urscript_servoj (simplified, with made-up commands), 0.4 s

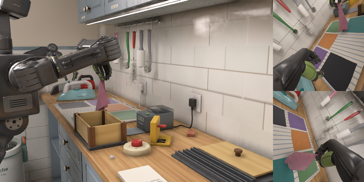R joints 108 17 -92 100 -118 76 -123, 524 30 222, 24 -15 -96, 88 46 14, 0, tips 16 46 121, 21 57 125, 4 57 124, -12 53 122, -28 55 110. L joints 85 69 -66 74 108 -77 -40, 527 424 190, 4 -3 -100, -71 70 -4, 30, tips 15 -24 124, 21 -69 125, 4 -70 125, -12 -70 122, -28 -72 109. Torso joints 438. Base. Camera -303 -1184 406, 65 74 -17, 75 -66 -1
right: servoj([1.8828, 0.2979, -1.6002, 1.7480, -2.0612, 1.3271, -2.1464])
right: rq_move(255)
right: set_thumb([0.016, 0.046, 0.121])
right: set_index([0.021, 0.057, 0.125])
right: set_middle([0.004, 0.057, 0.124])
right: set_ring([-0.012, 0.053, 0.122])
right: set_little([-0.028, 0.055, 0.110])
left: servoj([1.4920, 1.1973, -1.1558, 1.2866, 1.8773, -1.3481, -0.6959])
left: rq_move(174)
left: set_thumb([0.015, -0.024, 0.124])
left: set_index([0.021, -0.069, 0.125])
left: set_middle([0.004, -0.070, 0.125])
left: set_ring([-0.012, -0.070, 0.122])
left: set_little([-0.028, -0.072, 0.109])
set_torso([0.438])
set_base([0.000, 0.000, 0.0000])

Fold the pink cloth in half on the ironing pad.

right: set_thumb([0.018, 0.057, 0.116])
right: set_index([0.020, 0.046, 0.121])
right: set_middle([0.005, 0.055, 0.123])
right: set_little([-0.028, 0.056, 0.110])
left: set_index([0.021, -0.070, 0.125])
set_base([0.000, 0.000, 0.0003])
